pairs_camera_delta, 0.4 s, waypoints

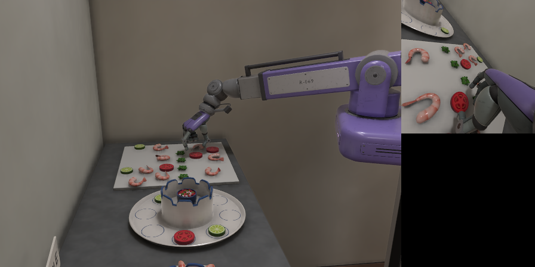R -19 53 1393, 1 95 31, -85 17 -50, 35, tips 15 10 113, 15 85 114, 7 37 87, -9 31 78, -18 32 70. Base. Camera 532, -1 -95 -31

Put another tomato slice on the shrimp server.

position x=+1 y=+30 z=+10 grip=-1 thumb thumb_x=+0 thumb_y=+0 thumb_z=-1 index index_x=+0 index_y=-1 index_z=-1 middle middle_x=+0 middle_y=+0 middle_z=+0 ring ring_x=+0 ring_y=+0 ring_z=-1 little little_x=+0 little_y=+0 little_z=+1 | base forward=+0 left=+0 turn_left=+0.0
